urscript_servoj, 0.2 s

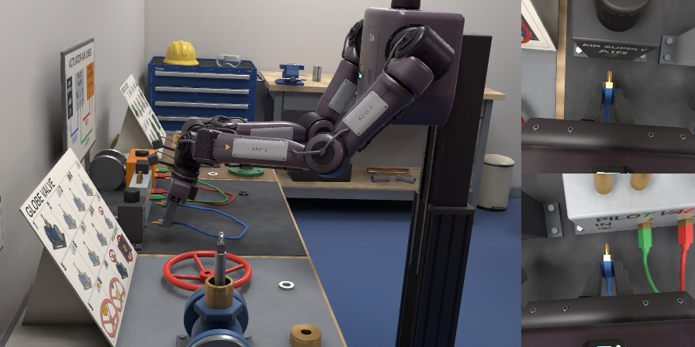R joints 24 -3 -17 70 6 -76 13, 626 -104 57, 31 0 -95, -1 -100 0, 17. L joints 37 2 -33 59 -38 -70 66, 628 41 56, 31 0 -95, -1 -100 0, 17. Torso joints 819. Base. Camera 567 1565 627, -11 -96 -28, -99 10 5
servoj([0.4240, -0.0549, -0.3029, 1.2170, 0.0994, -1.3320, 0.2211]) # right
rq_move(216) # right
servoj([0.6495, 0.0407, -0.5699, 1.0287, -0.6570, -1.2179, 1.1523]) # left
rq_move(216) # left
set_torso([0.819])
set_base([0.000, 0.000, 0.0000])

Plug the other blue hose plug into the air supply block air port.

servoj([0.4563, -0.0635, -0.2926, 1.1695, 0.0938, -1.3182, 0.2187]) # right
rq_move(255) # right
servoj([0.6826, 0.0286, -0.5748, 0.9713, -0.6406, -1.1947, 1.1337]) # left
rq_move(255) # left
